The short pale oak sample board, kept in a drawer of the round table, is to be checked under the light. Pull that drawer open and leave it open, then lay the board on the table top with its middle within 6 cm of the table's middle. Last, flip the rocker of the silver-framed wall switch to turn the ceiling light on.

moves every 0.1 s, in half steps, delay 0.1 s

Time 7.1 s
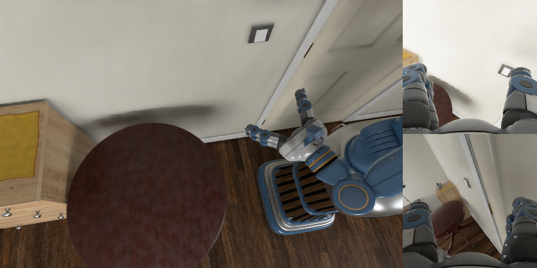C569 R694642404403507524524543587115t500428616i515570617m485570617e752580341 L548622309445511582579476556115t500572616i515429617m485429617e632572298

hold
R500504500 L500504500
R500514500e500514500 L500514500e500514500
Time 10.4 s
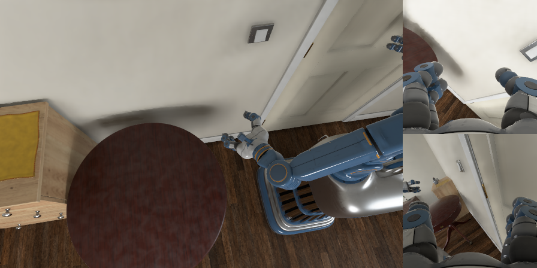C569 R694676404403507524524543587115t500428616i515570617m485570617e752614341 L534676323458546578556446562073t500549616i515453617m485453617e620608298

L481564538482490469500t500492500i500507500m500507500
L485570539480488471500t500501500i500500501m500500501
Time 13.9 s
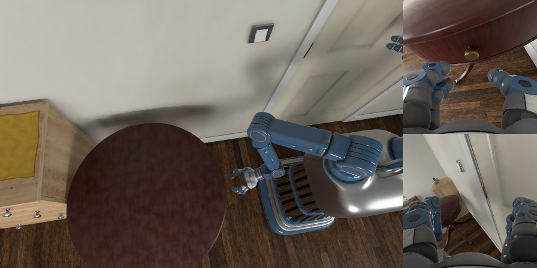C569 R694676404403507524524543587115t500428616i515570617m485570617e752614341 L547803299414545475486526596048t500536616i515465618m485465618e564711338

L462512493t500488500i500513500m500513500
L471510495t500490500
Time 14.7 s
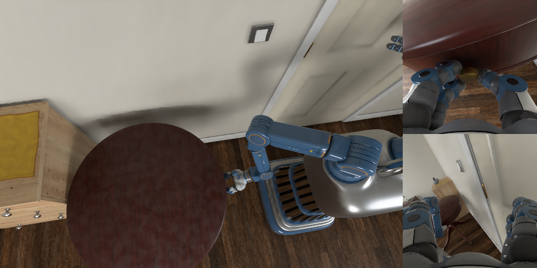C569 R694676404403507524524543587115t500428616i515570617m485570617e752614341 L535807298414546476486526596016t500521615i516481617m485484616e562711334

Li499518489m501510494
Lt500481487i498518489m502503498
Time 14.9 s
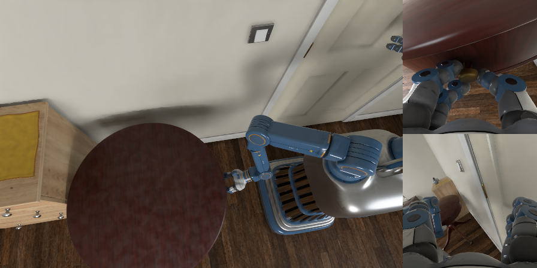C569 R694676404403507524524543587115t500428616i515570617m485570617e752614341 L535807298415546475486526596010t500519614i516481617m483491612e562711334

Lt500482488i498518490m503497503
Lt500483489i498517490m504495504
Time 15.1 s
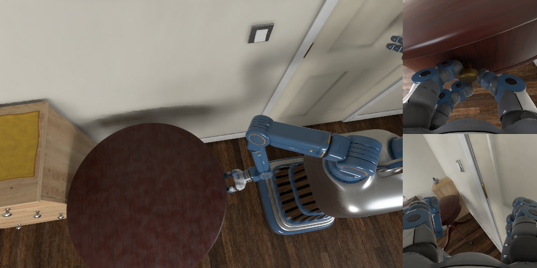C569 R694676404403507524524543587115t500428616i515570617m485570617e752614341 L535807298415546475486525596008t500519614i516481617m483495610e562711334

Li497516491m504494504
Lt500484490m504494504
L505498493i497515492m504493505
L513498495t500485491m505495504
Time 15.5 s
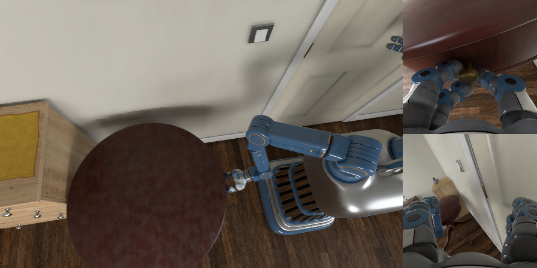C569 R694676404403507524524543587115t500428616i515570617m485570617e752614341 L535807298415546475486525596009t500519614i516481617m483493610e562711334

L530498497i496516491m504497502
L545498500t500486491m504500500
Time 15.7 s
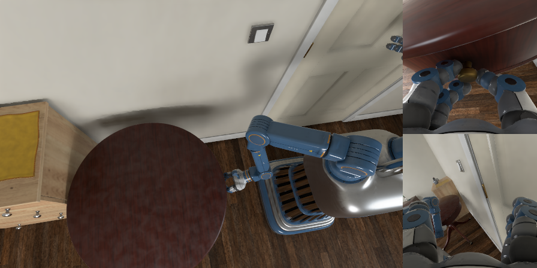C569 R693676404403507524525543587115t500428616i515570617m485570617e752614341 L536807298414546476486525596011t500519615i517481617m484490613e562711335

L557498502
L565498502i496515492m504500500
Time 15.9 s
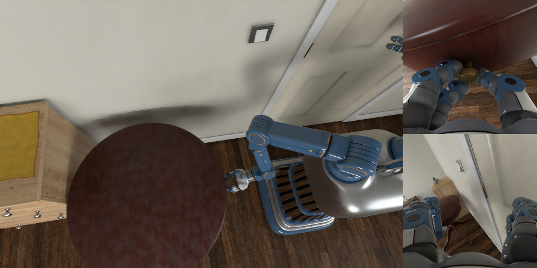C569 R694676404403507524525543587115t500428616i515570617m485570617e752614341 L542807299414546476486525596011t500519615i517481617m484490613e564713336

L572498503499498496500t500486492
L576498504501498494500t500487492i495515492
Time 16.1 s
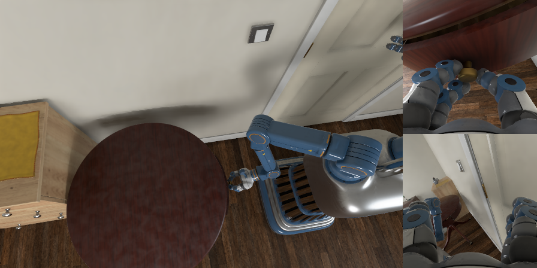C569 R693676404403507524525543587115t500428616i515570617m485570617e752614341 L547807300414546476486525596011t500519615i517481617m484490613e564714337

L578498504501498492500
L578498504500496490500
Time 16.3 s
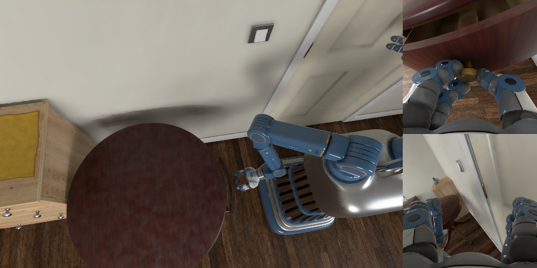C569 R694676404403507524525543587115t500428616i515570617m485570617e752614341 L554807301416548476486525596011t500519615i517481617m484490614e566716338

L578498504500496488500
L578498504500496488500i494513493m504499500
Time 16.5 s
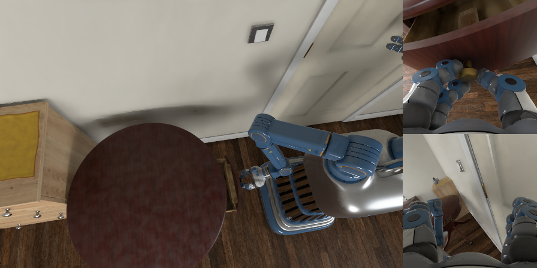C569 R694676404403507524525543587115t500428616i515570617m485570617e752614341 L562807302418551475486525596011t500519615i517481617m485489614e567717340

L576498504500496488500
L574500503500496488500
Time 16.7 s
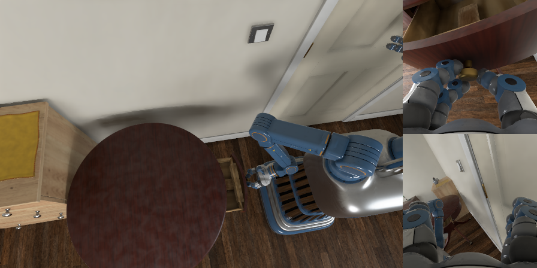C569 R694676404403507524524543587115t500428616i515570617m485570617e752614341 L570807303420554474486525596012t500520615i517481617m485489614e568719341

L567500502502498489500
L559498501502498491500i493513492m503501499
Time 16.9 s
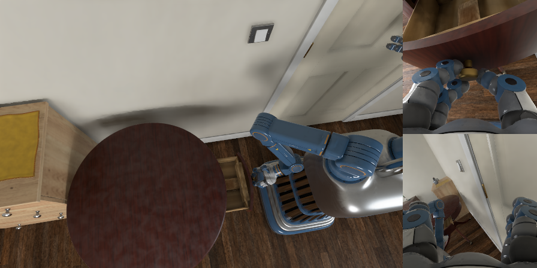C569 R694676404403507524524543587115t500428616i515570617m485570617e752614341 L577807304422557473486526596012t500519615i517481617m486488614e570721342

L547498500501498492500
L536500497499498494500t500485490i492513492m502502499
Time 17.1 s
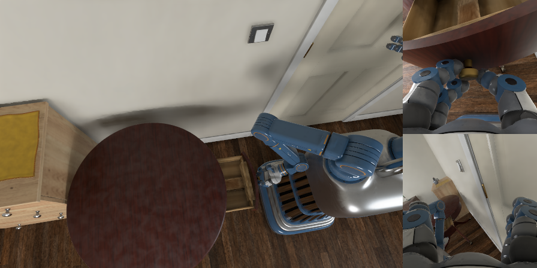C569 R694676404403507524524543587115t500428616i515570617m485570617e752614341 L584807305424560474486525596012t500520615i517482616m486488614e572723343

L524500496499498496500
L513498494
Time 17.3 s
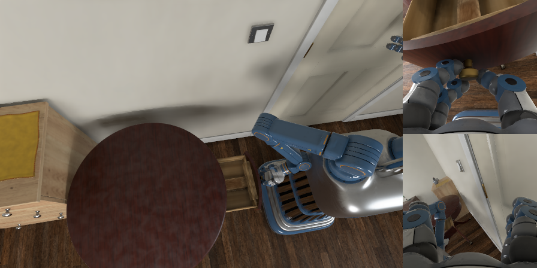C569 R694676404403507524524543587115t500428616i515570617m485570617e752614341 L587807306425561473486525596012t500520615i517482616m486489614e573724344

Lt500484490i492514492m502502499
hold
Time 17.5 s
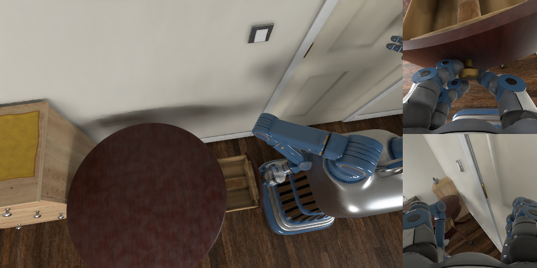C569 R694676404403507524524543587115t500428616i515570617m485570617e752614341 L588807306426561473486525596012t500520615i517482616m486489614e573725344

Lt500486491i493513493
Lt500487493i493509496m501499501
Lt500503503i496497503m501489505
L505500493t500529507i497476507m500464509
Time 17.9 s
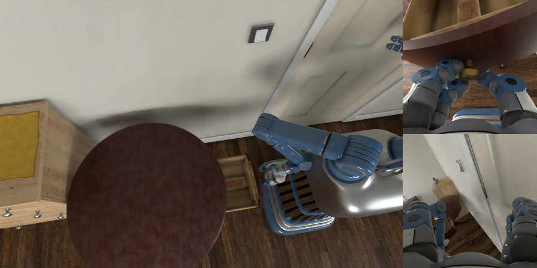C569 R694676404403507524524543587115t500428616i515570617m485570617e752614341 L588806306426562473486525596012t500520615i517482616m486488614e573725344

Lt500546503i498452503m499448505
Lt500542499i499454499m498453500
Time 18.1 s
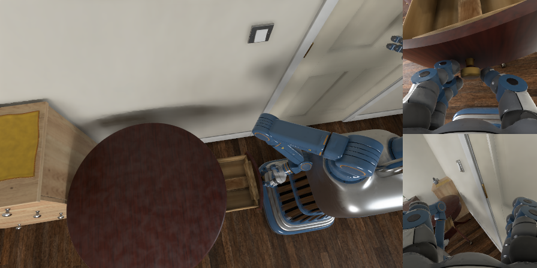C569 R694676404403507524524543587115t500428616i515570617m485570617e752614341 L589807305426562473486526596040t500533621i515471621m487471621e573725344

L500498500t500529494i500468495m498469495
Lt500515494m499484494
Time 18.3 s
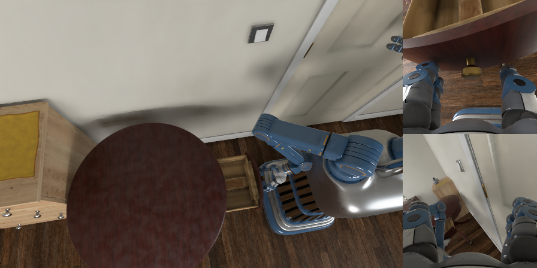C569 R694676404403507524524543587115t500428616i515570617m485570617e752614341 L589807305426562473486526596097t500561620i515441622m485441622e573725344

Li500492496m500492496
Li500496498m500496498
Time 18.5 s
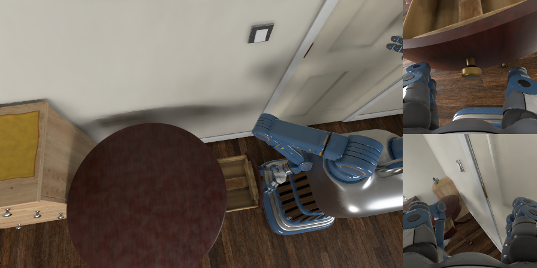C569 R694676404403507524524543587115t500428616i515570617m485570617e752614341 L589806305426562473486526596113t500569617i515433619m485433619e573725344

L504488509499498496500t500497500i500503499m500503499
L509470525496494491500t500489500i500510500m500510500
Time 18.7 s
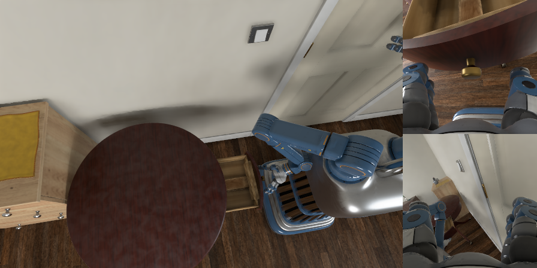C569 R694676404403507524524543587115t500428616i515570617m485570617e752614341 L589806305427562472486526596115t500571616i515431618m485431618e573725344

L512450541495490487500t500488500i500511500m500511500
L512434553495486483500t500490499i500510499m500510499
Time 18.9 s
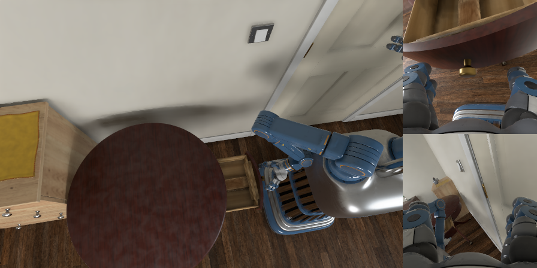C569 R694676404403507524524543587115t500428616i515570617m485570617e752614341 L590802309430565469484528595104t500564617i515438618m485438618e571720345

L502422557496484478500t500496500i500500499m500500499
L488416555500480478500t500494500i500505500m500505500
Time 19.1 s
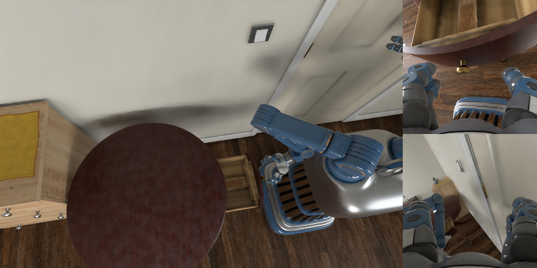C569 R694676404403507524524543587115t500428616i515570617m485570617e752614341 L591794315437569464481531593092t500558616i515443618m485443618e569710347

L461424540504478479500t500498500i500501500m500502500
L434436518509480480500t500497500i500504500m500504500
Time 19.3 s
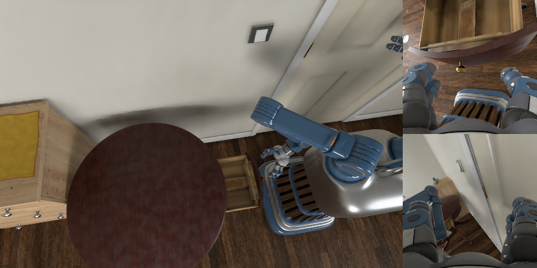C569 R694676404403507524524543587115t500428616i515570617m485570617e752614341 L587783321448575460475532591089t500556616i515444618m485444618e563685343

L415460493514486485500t500496500i500503500m500503500e475374399
L409488470519492490500t500486499i500511500m500511500e480416392
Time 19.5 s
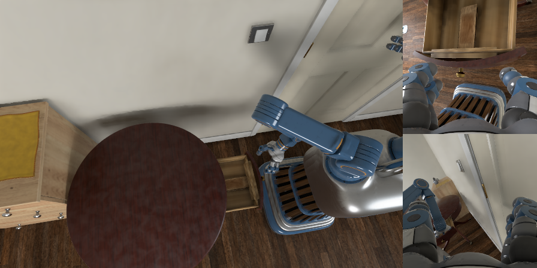C569 R694676404403507524524543587115t500428616i515570617m485570617e752614341 L581779322454579460472530591087t500555616i515445618m485446618e562676338

L410510452523500494500t500499500i500501500m500501500e484446391
L416522442525506493500t500503500i500499500e488466390
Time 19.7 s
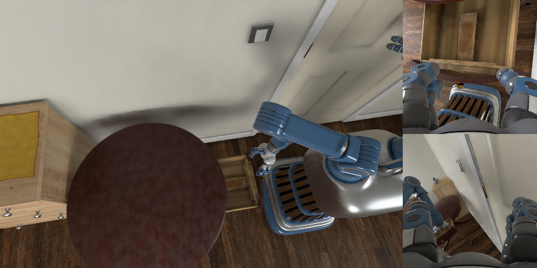C569 R694676404403507524524543587115t500428616i515570617m485570617e752614341 L571779318457583465471524593076t500548616i515450618m485450618e560667326

L427530436527510493500
L439534434527514493500
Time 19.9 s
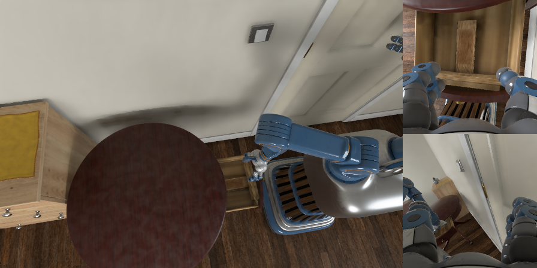C569 R694676404403507524524543587115t500428616i515570617m485570617e752614341 L562782311459587474474516595081t500552616i515448618m485449618e558663315

L457530441525514491500
L476522456521512492500
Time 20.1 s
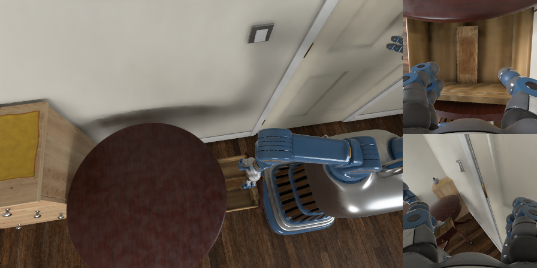C569 R694676404403507524524543587115t500428616i515570617m485570617e752614341 L556785304460591485480507598083t500553616i515447618m485448618e558662303

L489514474513508494500
L496506491506504497500
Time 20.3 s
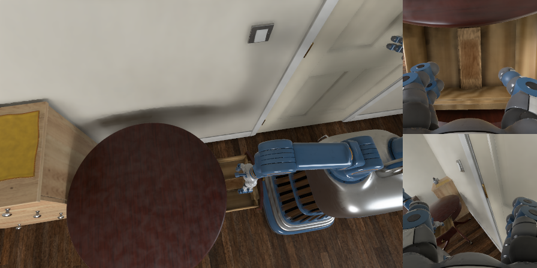C569 R694676404403507524524543587115t500428616i515570617m485570617e752614341 L554787300463592493484501599084t500554616i515447618m485447618e558662294

hold
hold
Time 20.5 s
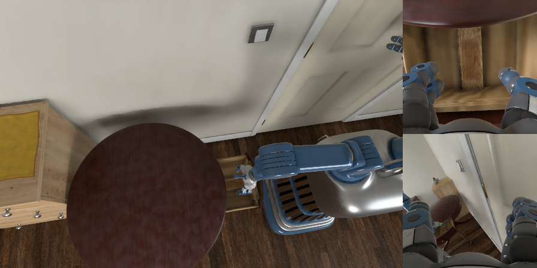C569 R694676404403507524524543587115t500428616i515570617m485570617e752614341 L553788299463593495485500599084t500554616i515447618m485447618e559662292

L502504502
L508524501499500494500
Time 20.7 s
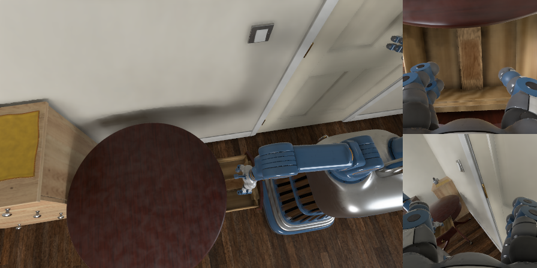C569 R694676404403507524524543587115t500428616i515570617m485570617e752614341 L553788299463593495485500599084t500554616i515447618m485447618e559662292

L511546502498498490500t500494500i500504500m500505500
L511556502498498490500t500499500i500501500m500501500
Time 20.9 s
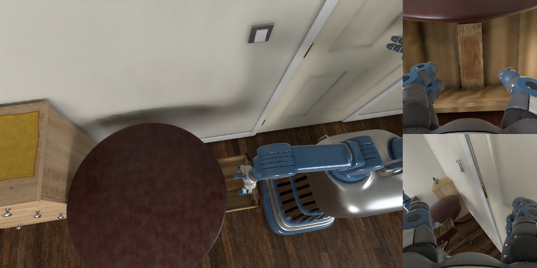C569 R694676404403507524524543587115t500428616i515570617m485570617e752614341 L554791300466594494485501599084t500554616i515447618m485447618e558664292

L510554500498498490500t500497500i500503500m500503500
L506548499t500487499i500511500m500511500
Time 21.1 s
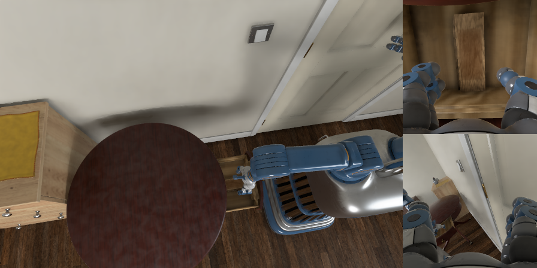C569 R694676404403507524525543587115t500428616i515570617m485570617e752614341 L555798300469595493484502599079t500551616i515449618m485449618e556670293

L502544502499500496500t500499500i500501500m500501500
L500538500t500503500
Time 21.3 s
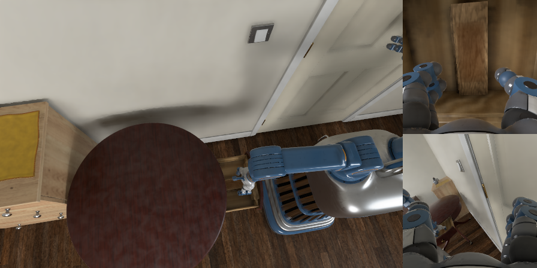C569 R694676404403507524524543587115t500428616i515570617m485570617e752614341 L556803300471595493484503599070t500546616i515453618m485454618e555675293

L500532500
L500524498
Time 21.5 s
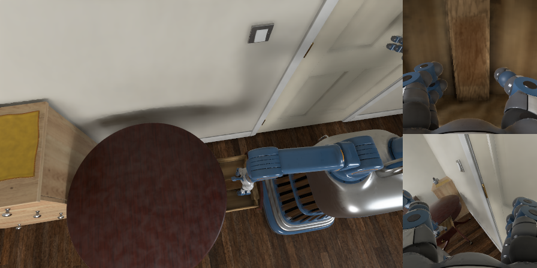C569 R694676404403507524524543587115t500428616i515570617m485570617e752614341 L556807300472596493484503599074t500549616i515452618m485452618e554679294

L500518500
L500516500
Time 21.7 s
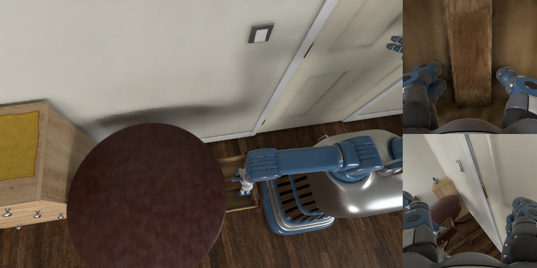C569 R694676404403507524524543587115t500428616i515570617m485570617e752614341 L556810300472596493484503599077t500551616i515451618m485451618e554682294

L500514500
L498514498
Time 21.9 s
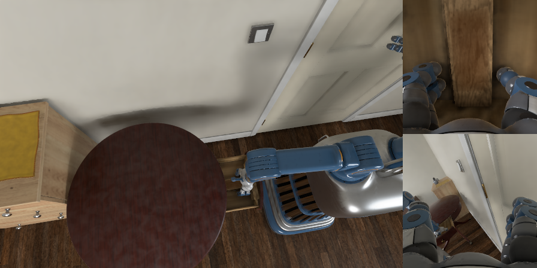C569 R694676404403507524524543587115t500428616i515570617m485570617e752614341 L556810300472596492484504599078t500551616i515450618m486450617e554683294

Lt500500499
Lm498500501
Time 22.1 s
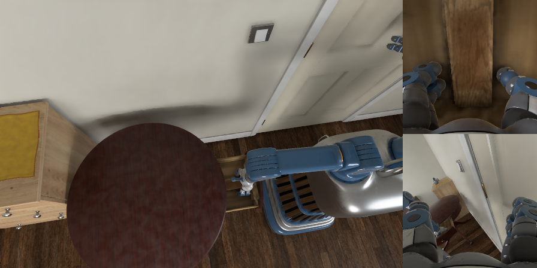C569 R694676404403507524524543587115t500428616i515570617m485570617e752614341 L556810300472596492484504599078t500551616i515450618m486450617e554683294

hold
Lt500497500i500502499m498504500
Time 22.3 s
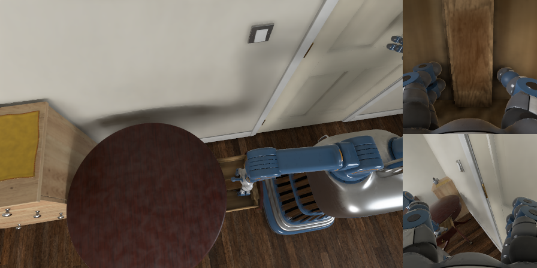C569 R694676404403507524524543587115t500428616i515570617m485570617e752614341 L556810300472596492483504599078t500551615i515450618m486450617e554683295

L498510500t500491497i500507497m499510497
Lt500487494i500511494m499513494
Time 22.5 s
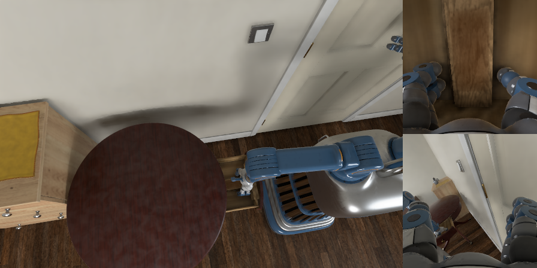C569 R694676404403507524524543587115t500428616i515570617m485570617e752614341 L556810300472596492484504599078t500551615i515452617m486450616e554683295

L498508500t500486493i500513492m499516493
Lt500487495i500512494m499514495
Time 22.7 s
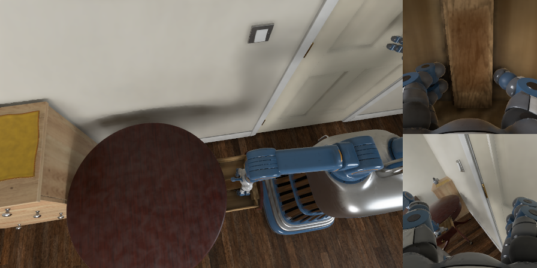C569 R694676404403507524524543587115t500428616i515570617m485570617e752614341 L556811300472596492484503599062t500543612i515459614m486458613e554684295

Lt500497501i500501501m499503501
Lt500489499i500505501m500509500
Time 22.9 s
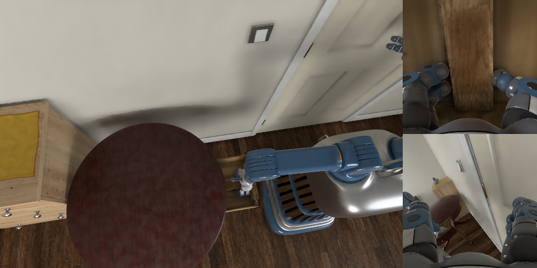C569 R694676404403507524524543587115t500428616i515570617m485570617e752614341 L556811300472596492484503599056t500541610i515463611m485460611e554684294

Lt500482495i500511499m500515498
Lt500480492i500514497m500517496
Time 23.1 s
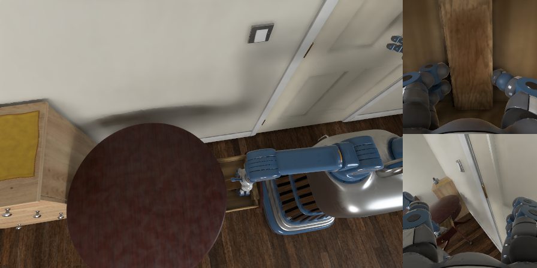C569 R694676404403507524524543587115t500428616i515570617m485570617e752614341 L556811300472596492484503599056t500540611i515463613m485460612e554684294

Lt500480491i500515495m500519494
Lm500519493
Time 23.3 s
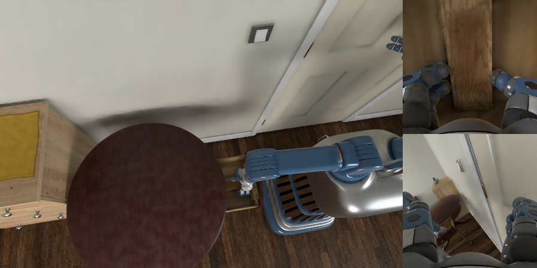C569 R694676404403507524524543587115t500428616i515570617m485570617e752614341 L556811300472596492484503599055t500539611i515463613m485460613e554684294

Li500516494
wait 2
L500500498
L500494498
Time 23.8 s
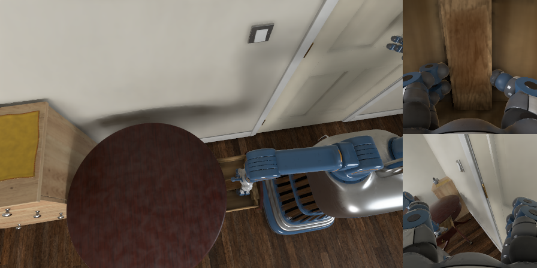C569 R694676404403507524524543587115t500428616i515570617m485570617e752614341 L556811300472596492484503599054t500538611i515462613m485460613e554684294

L497484496
L489472496501500496500
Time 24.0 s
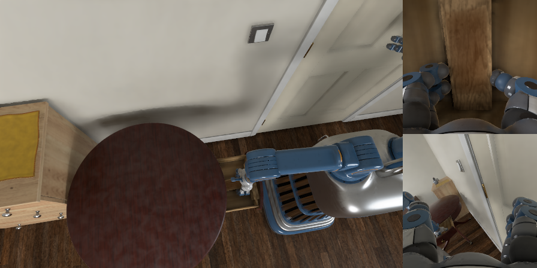C569 R694676404403507524524543587115t500428616i515570617m485570617e752614341 L556811300472596492484503599054t500538610i515462613m485460613e554684294

L481466495502500491500
L481462497502500489500
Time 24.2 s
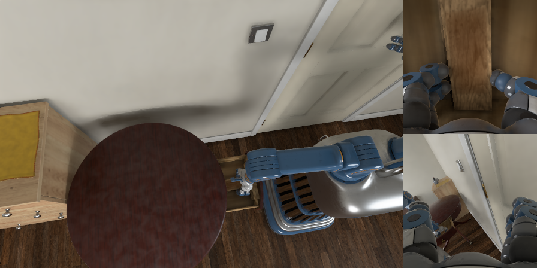C569 R694676404403507524524543587115t500428616i515570617m485570617e752614341 L555808299473596493484503599054t500538610i514462613m485460613e554680294

L483456497501500486500
L492452501503500483500t500484493i501518491
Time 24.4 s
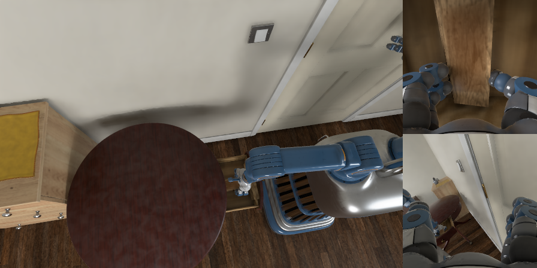C569 R694676404403507524524543587115t500428616i515570617m485570617e752614341 L552804299477597494484503599051t500536610i514462614m485462612e555675294

L505450505503500481500i501519491
L524456508503500481500t500485494
